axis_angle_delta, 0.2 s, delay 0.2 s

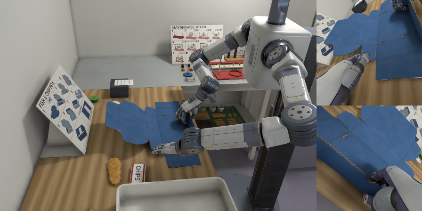R 384 36 16, -4 -1 -100, 97 23 -5, 0, tips 18 47 121, 23 60 122, 5 59 119, -12 100 122, -28 99 105. L 463 398 54, 0 0 -100, -62 79 0, 30, tips 55 -104 75, 27 -144 97, 4 -153 102, -18 -145 98, -40 -123 85. Base. Camera 498 1186 797, 4 -86 -51, -100 -5 1

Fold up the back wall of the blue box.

right position: -0.1 -0.1 -1.4; rotation: -0.19 0.98 -0.01 2.2; thumb: 0.2 2.6 -1.6; index: -0.2 -1.2 -0.5; middle: 0.0 -1.1 -0.5; ring: -0.1 0.1 0.0; little: 0.0 0.1 0.0
left position: 0.2 0.1 -0.1; rotation: -0.41 0.90 -0.14 0.2; gripper: 3.4; thumb: 1.0 0.6 -0.2; index: 0.0 0.1 0.0; middle: 0.0 0.0 0.0; ring: 0.0 0.1 0.0; little: 0.0 0.0 0.0
base: 0.0 0.0 0.0
